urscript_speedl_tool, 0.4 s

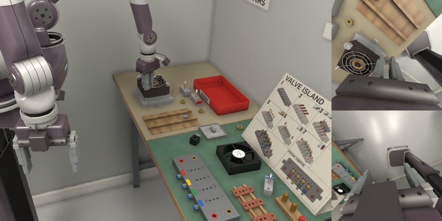R -242 500 534, 0 100 0, -100 0 -7, 94. L -61 670 1220, 0 100 1, -65 1 -76, 18. Base. Camera 799, 1 55 84, 100 -2 0

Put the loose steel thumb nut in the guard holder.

speedl(in_tool([-0.001, -0.001, 0.000, 0.00, 0.00, 0.00]), a=5) # right
rq_move(0) # right
speedl(in_tool([0.097, 0.055, 0.002, 0.01, -0.01, 2.20]), a=5) # left
rq_move(255) # left
set_base([0.000, 0.000, 0.000])
